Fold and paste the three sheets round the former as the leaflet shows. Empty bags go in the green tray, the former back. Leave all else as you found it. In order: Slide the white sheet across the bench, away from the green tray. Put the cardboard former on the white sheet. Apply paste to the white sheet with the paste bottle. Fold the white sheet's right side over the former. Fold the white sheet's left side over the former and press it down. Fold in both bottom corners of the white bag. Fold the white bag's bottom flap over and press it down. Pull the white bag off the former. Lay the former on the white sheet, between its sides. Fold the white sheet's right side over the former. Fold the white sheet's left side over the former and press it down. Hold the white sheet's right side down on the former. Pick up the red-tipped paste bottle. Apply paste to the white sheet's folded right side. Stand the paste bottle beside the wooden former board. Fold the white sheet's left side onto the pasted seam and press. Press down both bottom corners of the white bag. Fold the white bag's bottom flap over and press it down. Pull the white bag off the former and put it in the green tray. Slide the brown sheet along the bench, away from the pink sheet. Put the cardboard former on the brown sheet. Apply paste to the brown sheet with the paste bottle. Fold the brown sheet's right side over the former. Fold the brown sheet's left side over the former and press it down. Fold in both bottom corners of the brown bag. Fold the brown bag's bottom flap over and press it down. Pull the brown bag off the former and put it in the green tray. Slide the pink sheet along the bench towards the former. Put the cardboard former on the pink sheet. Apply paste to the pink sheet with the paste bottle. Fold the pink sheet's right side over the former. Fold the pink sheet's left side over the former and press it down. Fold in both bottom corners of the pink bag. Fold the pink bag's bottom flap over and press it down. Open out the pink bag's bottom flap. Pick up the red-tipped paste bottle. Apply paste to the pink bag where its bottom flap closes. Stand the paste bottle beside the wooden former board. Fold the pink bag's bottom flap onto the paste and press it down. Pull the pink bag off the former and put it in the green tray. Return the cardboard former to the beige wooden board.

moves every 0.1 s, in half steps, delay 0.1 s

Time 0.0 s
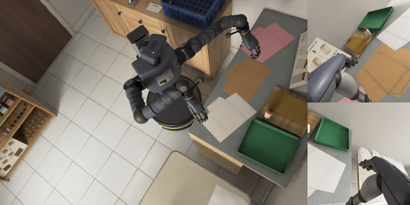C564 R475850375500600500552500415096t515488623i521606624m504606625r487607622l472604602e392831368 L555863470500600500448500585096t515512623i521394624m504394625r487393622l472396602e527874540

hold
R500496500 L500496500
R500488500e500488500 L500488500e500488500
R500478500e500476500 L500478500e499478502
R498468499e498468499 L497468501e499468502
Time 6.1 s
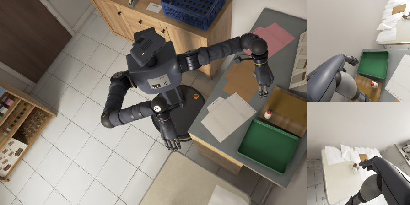C564 R446800327500600500519500402096t515488623i521606624m504606625r487607622l472604602e366780350 L554812389500600500481500598096t515512623i523394624m506394625r490461572l479462565e552824465

Lr500500498l501500498
L502504501r500500498l500500498
L507512504503502499500r500500498l500500498
L512522508503504499500r500500498
L517532511504506500500r500500498l500500499e496522509
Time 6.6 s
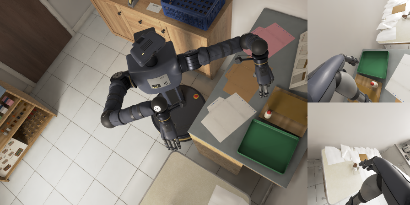C564 R446800327500600500519500402096t515488623i521606624m504606625r487607622l472604602e366780350 L554814390501600501481499598096t515512623i523394624m506394625r490461569l479462561e551824465

L522544513507508499500l500499499e495530511
L525556513507512499500r500499499e493538510
L523568512506516501500e490540515
L520576510508518502500r500499499e488550510
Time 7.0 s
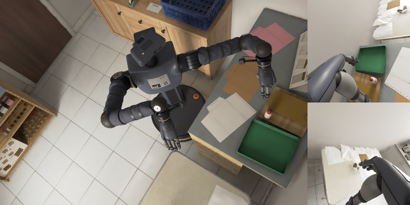C564 R446800327500600500519500402096t515488623i521606624m504606625r487607622l472604602e366780350 L560825393501600506489494599096t515512623i523394624m506394625r490460567l479461560e549833469

L513588504507522504500e487556504
L505594498504526504500e484560501
L497602492504530504500e482564496
L487604482503534504500e480566486
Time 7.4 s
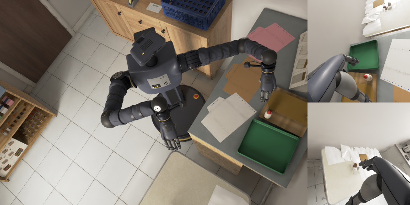C564 R447800327500600500519500402096t515488623i521606624m504606625r487607622l472604602e366780350 L562845394500599511508489599096t515512623i523394624m506394625r490460566l479461560e546846469

L473604473500538504500e479568479
L460598464497542505500e479566471
L450592457496544507500e476564463
L444584452493544505500e476558459
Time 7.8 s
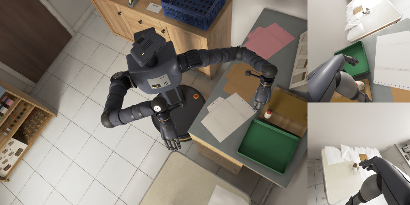C564 R447800327500600500519500402096t515488623i521606624m504606625r487607622l472604602e366780350 L555868387499599512538490592096t515512623i523394624m506394625r490460566l479461560e541861462

L438574449491542504500e476554459
L435562447491540504500e477546457
L436550450490538502500e477538457
L439540456488534501500e478534460
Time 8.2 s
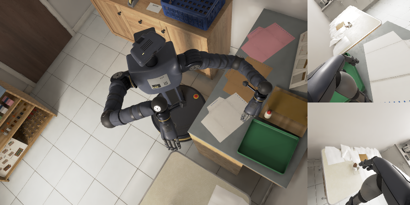C564 R447800327500600500519500402096t515488623i521606624m504606625r487607622l472604602e366780350 L543882377498600507563495578096t515512623i523394624m506394625r490460566l479461560e538869455

L445530461490530502500e481528466
L455522469493522501500e488518471
L469514478495516502500e491512482
L481508488495510502500e494508490
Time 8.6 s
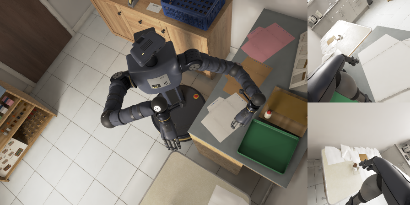C564 R446800327500600500519500402096t515488623i521606624m504606625r487607622l472604602e366780350 L531890367499600501579500561096t515512623i523394624m506394625r490460566l479461560e534875447

L493502496
L497500501500500500500
hold
hold
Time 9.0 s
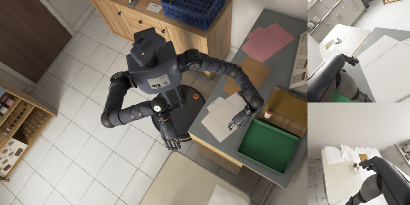C564 R446800327500600500519500402096t515488623i521606624m504606625r487607622l472604602e366780350 L529891366498600499582502558096t515512623i523394624m506394625r490460566l479461560e533876446

L500526500
L499552502
L496562503
L496560503
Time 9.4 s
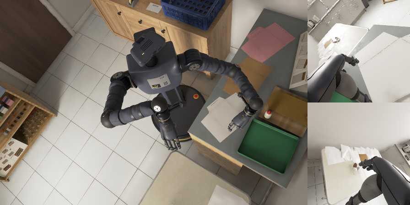C564 R446800327500600500519500402096t515488623i521606624m504606625r487607622l472604602e366780350 L529898366498600499582502558096t515512623i523394624m506394625r490460566l479461560e532877447

L499546502
L499532502
hold
L500504500
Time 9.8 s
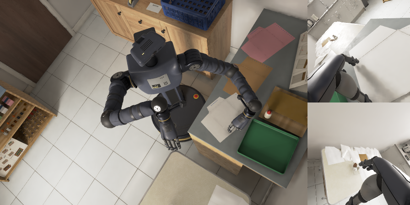C564 R446800327500600500519500402096t515488623i521606624m504606625r487607622l472604602e366780350 L528907366498600499582502558096t515512623i523394624m506394625r490460566l479461560e529880449

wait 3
L500502500
L500506500
L498508499
L499508502
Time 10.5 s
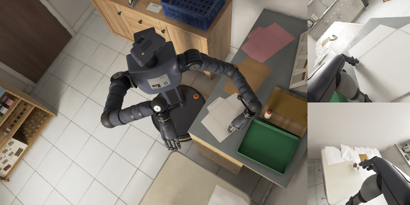C564 R446800327500600500519500402096t515488623i521606624m504606625r487607622l472604602e366780350 L529908366498600499582502558096t515512623i523394624m506394625r490460566l479461560e528880450

L499508502
L496508503
L488508514503490499500
L478508531502480501500m501499500
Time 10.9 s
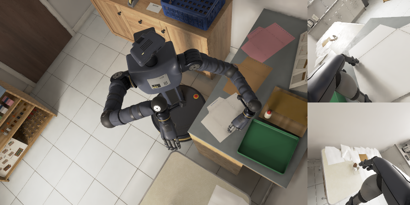C564 R446800328500600500519500402096t515488623i521606624m504606625r487607622l472604602e366780350 L528908366498600498582502558096t515513623i523394624m506394625r490460566l479461560e528881450

L468508546502472501500m502500501
L462508553503466499500t502499501
L467508548503468499500t504499501
L473508540502474501500
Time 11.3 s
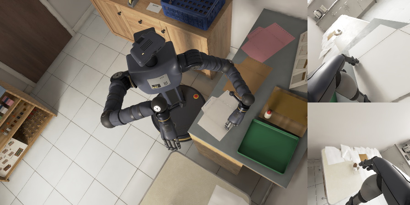C564 R446800327500600500519500402096t515488623i521606624m504606625r487607622l472604602e366780350 L522908374499600498568502573096t513512623i523394624m506392625r490460566l479461560e521884462

L484508523502486501500t504500500m501503501
Lt505500500
L498508504
Lm501503501
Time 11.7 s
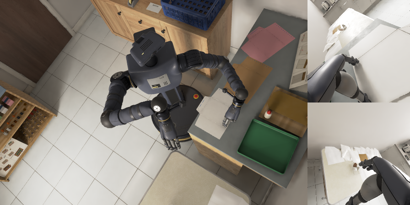C564 R446800327500600500519500402096t515488623i521606624m504606625r487607622l472604602e366780350 L519908379499600497559503581096t514512623i523394624m507392625r490460566l479461560e516885470

L497508505t504500501
L484508514502498501500
L470508525502496501500t504500500m500504500
L462506530
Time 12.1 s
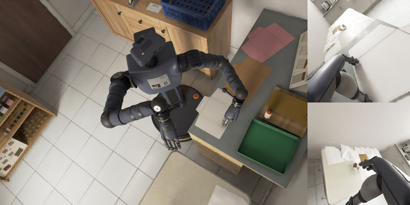C564 R446800327500600500519500402096t515488623i521606624m504606625r487607622l472604602e366780350 L516908381499600497558503581096t515513623i523394624m507393625r490460566l479461560e513886473

L463506529502498501500
L475500519502498501500
L488490510t501498501m501503501e492502503
L496468503m500501501
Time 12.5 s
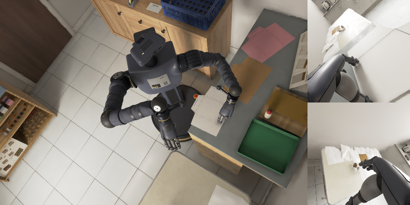C564 R446800328500600500519500402096t515488623i521606624m504606625r487607622l472604602e366780350 L510908386499600498557502582096t518513623i523394624m507395625r490460566l479461560e510886477

L500446500t498499500m500498500
L513432497502496501500t497500500
L529428496502490501500t497496501i500507501m500503499
L552436495500480500500t498488501i500515501m500511500
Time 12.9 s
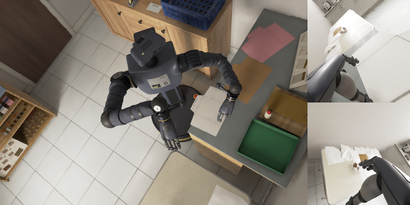C564 R446800327500600500519500402096t515488623i521606624m504606625r487607622l472604602e366780350 L512895386499600498555502583096t516512623i523395624m507394625r490460566l479461560e517883472

L573448492500472500500t500485501i501514501m500512500
L585456491500470500500t500488500i501511500m500512500e527488478
L589460491500468500500t500489500i500511500m500512500
L590462489500466500500t500487500i500511500m500512500
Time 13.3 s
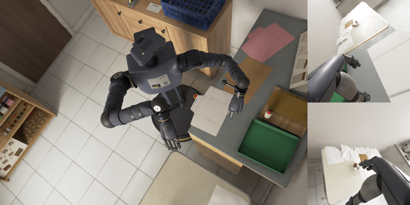C564 R446800327500600500519500402096t515488623i521606624m504606625r487607622l472604602e366780350 L526885384499600498540502592074t515497624i524410626m507407625r490460566l479461560e522881469

L590462489501466498500t500488500i500510500m500512500
L592464490499466497500t500495500i500501500m500502500l500500499
L592468490499466497500t501485498i499507499m499506499r500500498l500500498
L592476490501466498500t500501500i500501500m500501500r499500500l500500499
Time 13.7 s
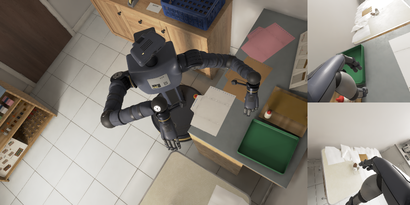C564 R446800327500600500519500402096t515488623i521606624m504606625r487607622l472604602e366780350 L549876382500600497511503599049t515485624i524421626m507420625r490460566l479461560e531875464

L597486490500466500500t501489498i500509499m500508499r500500499l500500499
L598494488498464499500t500505500i500499500m500501500r500500501l500500501
L597500490499464497500t500503500
L597502490499464497500
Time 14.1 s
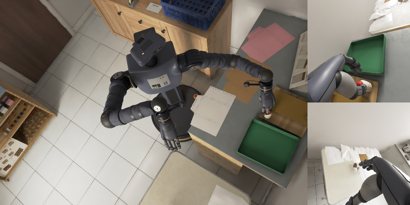C564 R446800327500600500519500402096t515488623i521606624m504606625r487607622l472604602e366780350 L568873380500600497488503599036t516477623i524428625m506425625r490460565l478461559e535871461

L598502488499464497500
L598504488499464497500
L595508489499464497500
L595516489499464497500
